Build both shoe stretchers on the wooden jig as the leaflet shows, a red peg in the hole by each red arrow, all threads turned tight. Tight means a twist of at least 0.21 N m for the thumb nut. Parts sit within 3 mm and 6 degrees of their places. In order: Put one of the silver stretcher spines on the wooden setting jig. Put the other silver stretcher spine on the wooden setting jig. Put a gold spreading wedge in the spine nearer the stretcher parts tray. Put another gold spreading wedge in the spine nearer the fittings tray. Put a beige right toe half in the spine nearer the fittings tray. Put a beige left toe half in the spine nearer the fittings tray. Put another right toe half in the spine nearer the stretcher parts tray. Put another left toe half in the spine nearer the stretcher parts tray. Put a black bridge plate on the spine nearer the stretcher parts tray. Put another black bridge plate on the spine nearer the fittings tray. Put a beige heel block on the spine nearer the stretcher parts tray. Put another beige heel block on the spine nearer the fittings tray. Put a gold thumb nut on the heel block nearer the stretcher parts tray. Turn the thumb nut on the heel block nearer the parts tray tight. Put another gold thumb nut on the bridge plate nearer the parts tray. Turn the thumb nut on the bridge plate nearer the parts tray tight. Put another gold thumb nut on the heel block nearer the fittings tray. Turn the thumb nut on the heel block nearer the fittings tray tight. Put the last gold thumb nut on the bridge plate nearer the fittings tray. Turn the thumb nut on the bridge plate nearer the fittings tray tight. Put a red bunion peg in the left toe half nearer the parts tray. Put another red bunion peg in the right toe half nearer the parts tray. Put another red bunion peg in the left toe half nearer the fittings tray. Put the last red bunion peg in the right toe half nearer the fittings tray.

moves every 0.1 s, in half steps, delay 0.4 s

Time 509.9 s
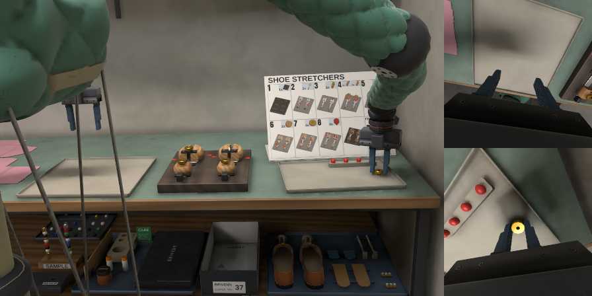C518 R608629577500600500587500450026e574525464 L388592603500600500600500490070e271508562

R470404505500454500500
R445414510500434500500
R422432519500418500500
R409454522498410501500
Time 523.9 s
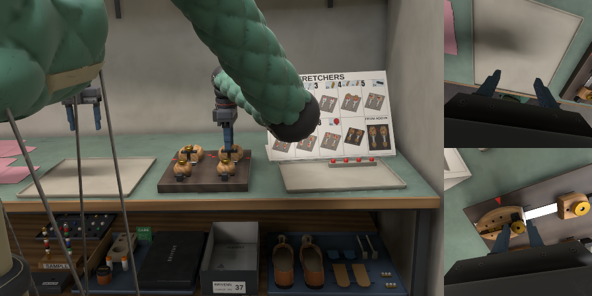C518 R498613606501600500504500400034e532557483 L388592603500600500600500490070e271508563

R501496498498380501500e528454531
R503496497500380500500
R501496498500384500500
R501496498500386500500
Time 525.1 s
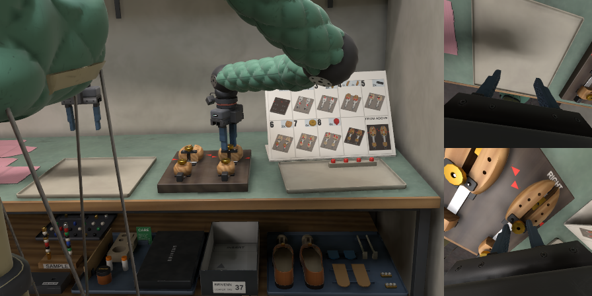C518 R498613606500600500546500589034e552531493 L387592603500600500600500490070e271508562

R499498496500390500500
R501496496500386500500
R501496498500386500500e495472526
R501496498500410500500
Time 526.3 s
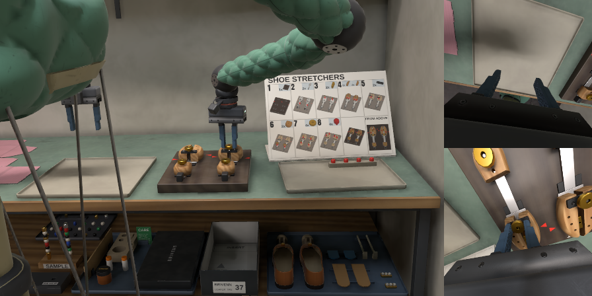C518 R498613606500600500404500527025e556516500 L387592603500600500600500490070e271508562

R499498498501614502500
R499498498501612502500
R499498498500612500500e477532498
R499498498500612500500
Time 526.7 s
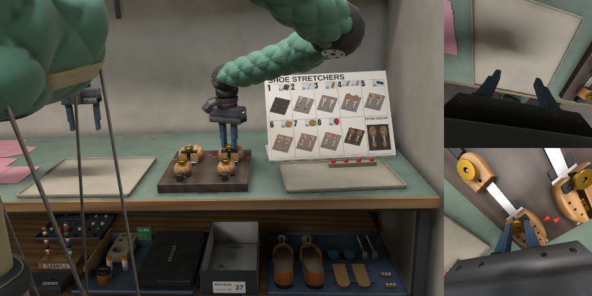C518 R498613606501600500428500570025e556520498 L387592603500600500600500490070e271508562

R499498498501612502500
R499498498501612502500
R499498498500614500500e472534498
R499498498500612500500
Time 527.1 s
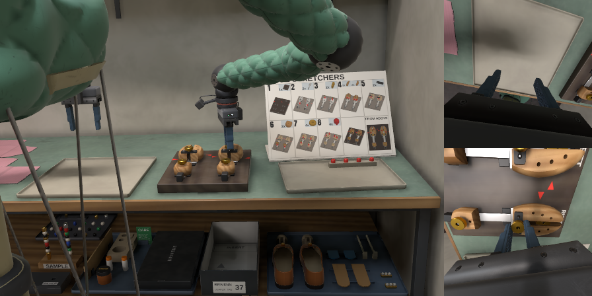C518 R498613606501600500506500600025e553527495 L387592603500600500600500490070e271508562

R499500498502614501500
R499500498502612501500e470536496
R499498498500614500500
R499500498500618500500
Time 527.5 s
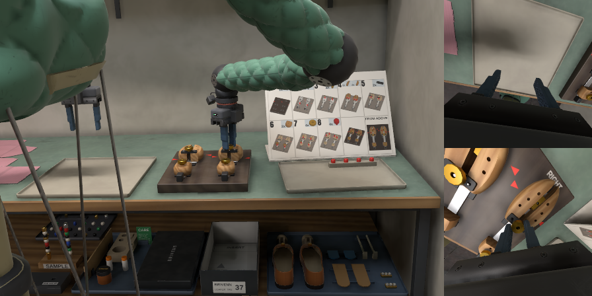C518 R498613606500600500579500561025e550534492 L387592603500600500600500490070e271508562

R499500498500616500500
R499500498501616502500e461540495
R499500498501620502500
R499500498500616500500
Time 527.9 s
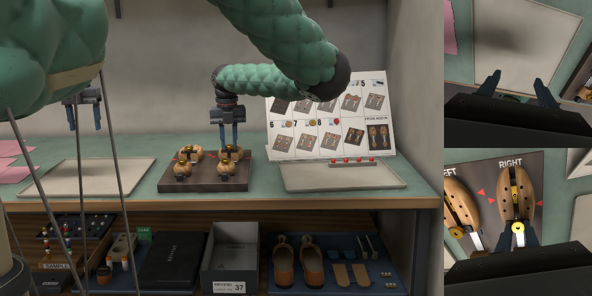C518 R498613606500600500598499479025e545542488 L387592603500600500600500490070e271508562

R499500498502616499500
R499500498502620499500e447540497
R499500498500620500500
R499500498501620502500
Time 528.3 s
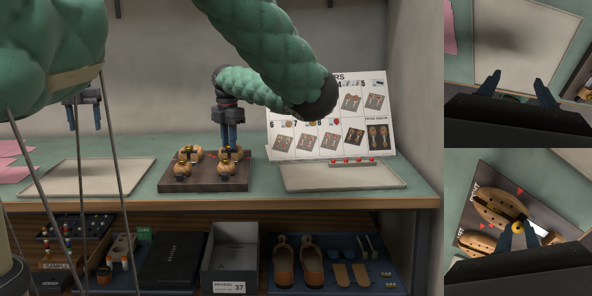C518 R498613606500600500547500412025e537552485 L387592603500600500600500490070e271508562

R499500498502618501500e435538500
R499500498502612499500
R499500498500582500500
R499500498502546501500
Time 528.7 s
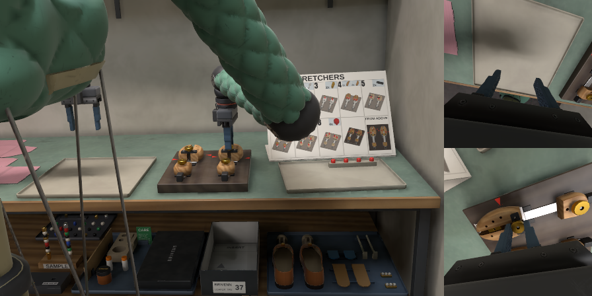C518 R498613606500600500460500408025e527561482 L387592603500600500600500490070e271508562

R499500498502520499500
R501500498500506500500
hold
hold
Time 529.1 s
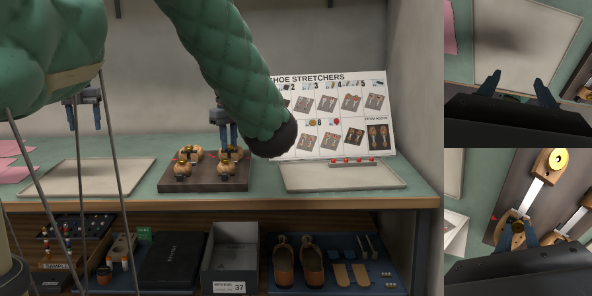C518 R498613606500600500414500449025e517567480 L387592603500600500600500490070e271508563

R499500498500500500510
R499500498500500500509
hold
hold
R501494498500486500500e508488514
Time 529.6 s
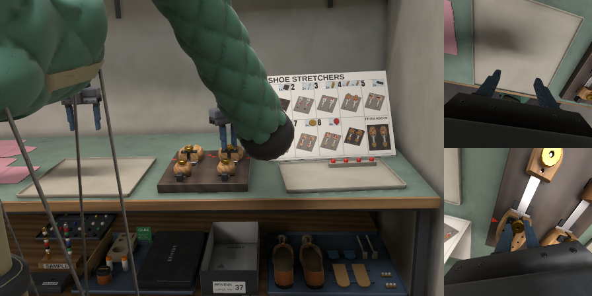C518 R498613606500600500412500452025e516567480 L387592603500600500600500490070e271508563

R501494498500444500500
R501494498500402500500e552460522
R501496498500384500500
R503496497501380502500
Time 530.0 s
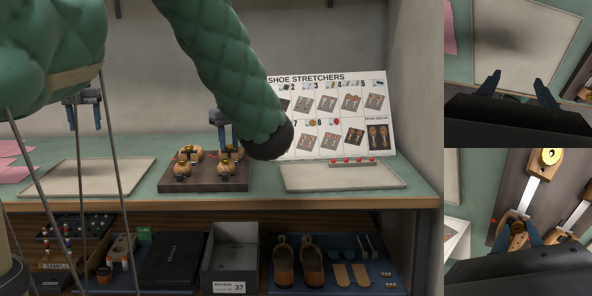C518 R498613606500600500413500451034e517567480 L387592603500600500600500490070e271508563

R501498498501382502500e547454526
R501498498500382500500
R501496498500382500500
R499496496499382502500e533454528
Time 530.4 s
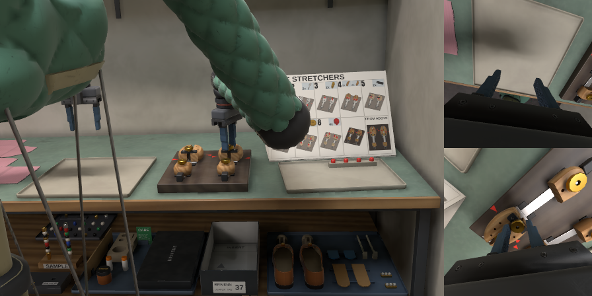C518 R498613606501600500467500406034e529559482 L387592603500600500600500490070e271508563

R501494498499384502500
R501494498500384500500
R501496498500382500500
R501496498500382500500e519456530
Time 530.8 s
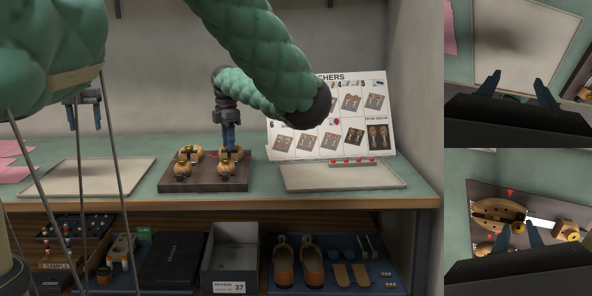C518 R498613606501600500553500415034e539549486 L387592603500600500600500490070e271508562

R501496498501384502500
R501496498500388500500
R501498498500386500500
R501496498500386500500e508462529
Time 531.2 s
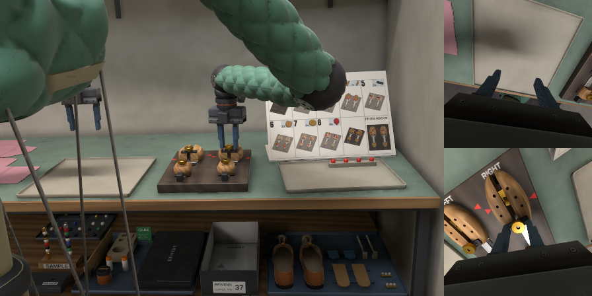C518 R498613606501600500599499488034e546540489 L387592603500600500600500490070e271508562

R501496496498390501500
R501494498500386500500
R501498498500386500500
R501498498500386500500
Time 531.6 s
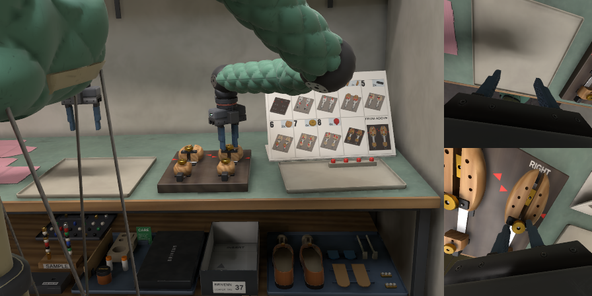C518 R498613606500600500574500567034e551532492 L387592603500600500600500490070e271508562

R499496498500388500500e500468529
R499496496500386500500
R501494498500386500500
R501496498500388500500
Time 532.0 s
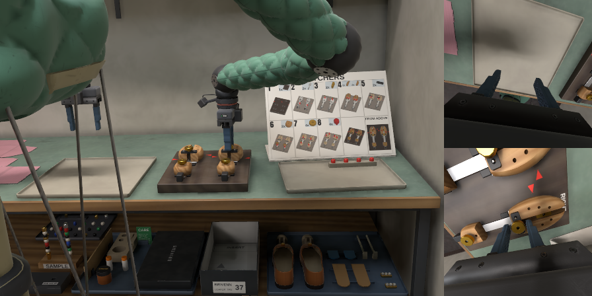C518 R498613606500600500499500600034e554525496 L387592603500600500600500490070e271508562

R501496498500404500500
R499496498501434502500
R501498498500466500466
R501498496500488500500
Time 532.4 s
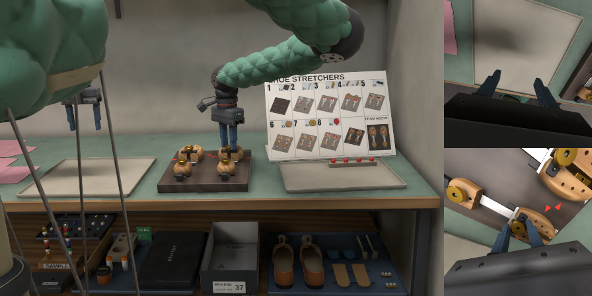C518 R498613606501600500424500565034e556519499 L387592603500600500600500490070e271508562

hold
hold
R501496498500500500500
hold
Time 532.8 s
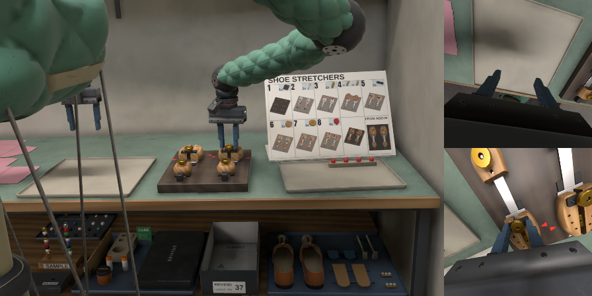C518 R498613606500600500404500528034e556517500 L387592603500600500600500490070e271508562

R501498498500526500500e487504512
R499498498500570500500
R499498498500602500500
R499498498500612500500
R501498498500614500500
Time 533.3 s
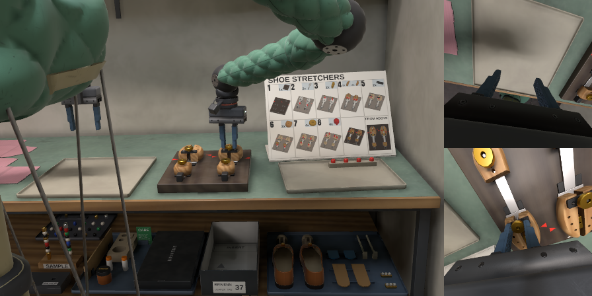C518 R498613606500600500404500529025e556517500 L387592603500600500600500490070e271508562

R501498498500612500500e477532498
R499498498500614500500
R499498498500612500500
R499500498501612502500e476534497
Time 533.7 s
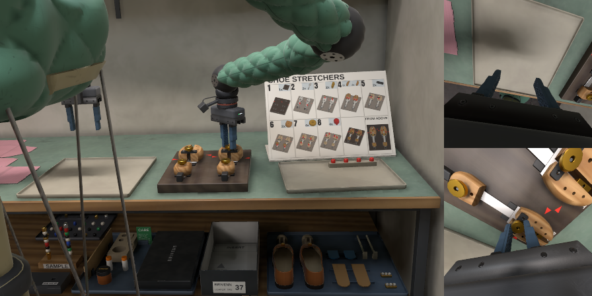C518 R498613606500600500450500586025e555523497 L387592603500600500600500490070e271508562

R499500498501612502500
R499500498500612500500
R499498498500614500500
R499500498501612502500
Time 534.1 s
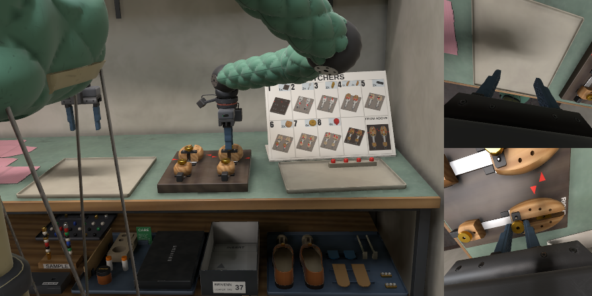C518 R498613606500600500532500595025e552529494 L387592603500600500600500490070e271508562

R499500498501618502500e467538495
R499500498500618500500
R499500498500616500500
R499500498501620502500
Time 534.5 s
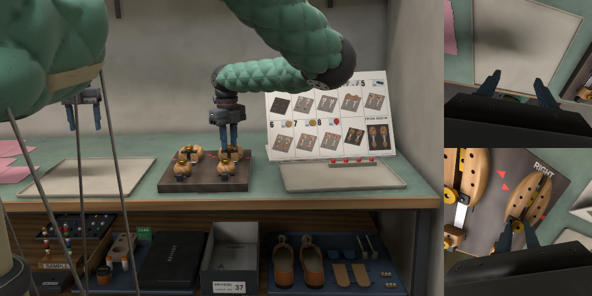C518 R498613606500600500592500539025e548538490 L387592603500600500600500490070e271508562

R499500498502620501500e459540495
R499500498502620499500
R499500498500618500500
R499500498501620502500e447542497
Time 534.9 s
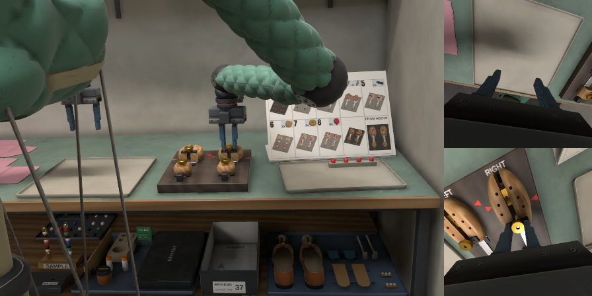C518 R498613606500600500588500453025e542546487 L387592603500600500600500490070e271508562

R499500498502618501500
R499500498500618500500
R499500498500618500500e438538501
R499500498502616499500
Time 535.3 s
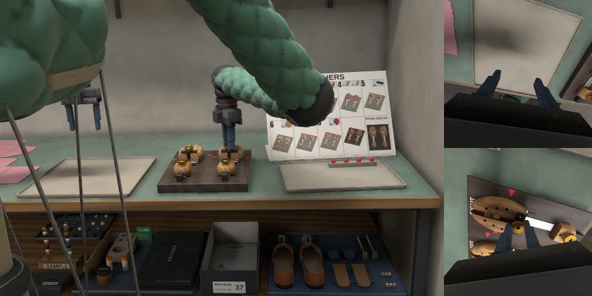C518 R498613606500600500518500402025e534555484 L387592603500600500600500490070e271508562

R499500498500586500500
R499500498500552500500
R499500498502524499500
hold
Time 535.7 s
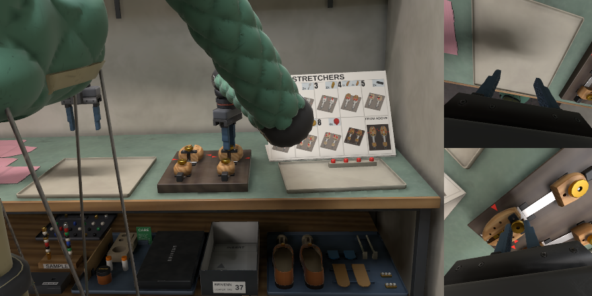C518 R498613606500600500435500424025e522564481 L387592603500600500600500490070e271508563

R501500498500500500500
R499500498500500500500
hold
R499500498500498500510
